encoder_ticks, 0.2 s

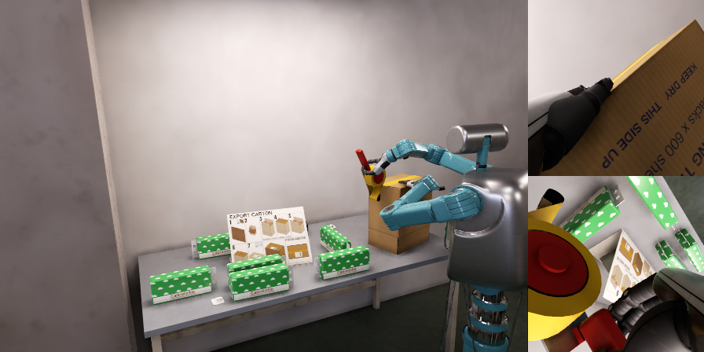R joints 114 14 -79 99 52 -84 -63, 584 -5 1256, 98 -21 -5, 9 59 -80, 20, tips 17 28 124, 25 66 127, 7 60 125. L joints 72 -6 -74 106 12 -80 65, 435 -205 1070, 33 -35 -87, -74 47 -47, 30, tips 55 -104 74, 26 -143 96, 4 -154 101. Torso joints 306. Base. Camera -341 1588 1607, 71 -67 -21, -69 -72 -5
3340,2206,1144,3170,2639,1096,1330,20,17,28,124,25,66,127,7,60,125,2872,1982,1209,3257,2185,1140,2784,30,55,-104,74,26,-143,96,4,-154,101,306,0,0,2048

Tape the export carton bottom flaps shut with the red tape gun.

3355,2154,1104,3122,2656,1060,1268,6,12,34,123,23,57,125,7,59,125,2872,1979,1211,3243,2209,1137,2777,14,56,-104,74,26,-141,98,5,-140,115,306,0,0,2048
